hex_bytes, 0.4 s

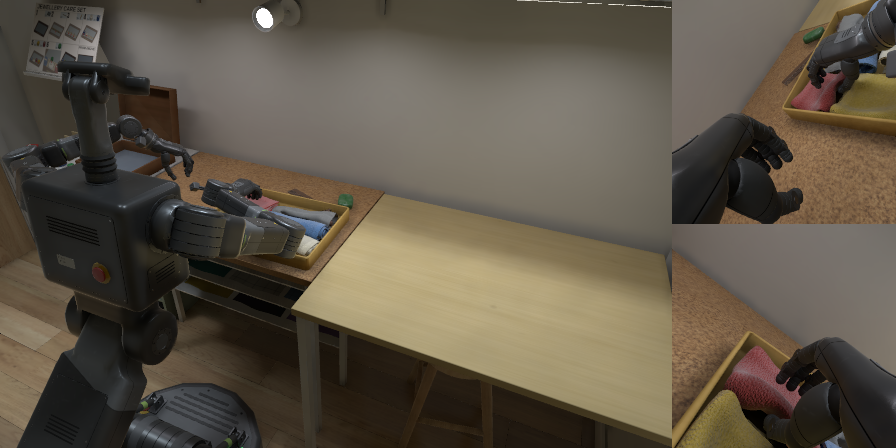R -316 799 1401, 15 90 41, 36 -44 82, 35, tips 15 21 124, 21 72 125, 4 72 125, -13 72 121, -28 74 109. L -538 707 1431, 10 99 -1, -90 9 -43, 30, tips 15 -25 125, 21 -69 126, 4 -69 126, -12 -70 122, -27 -72 110. Base. Camera 1602, 0 54 84, 100 1 0

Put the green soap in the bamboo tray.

8017DD7D6800800800A22800800800800800800800800800800800800800800800800800800800800800B05800800800800800800800800800800800800800800800800800800
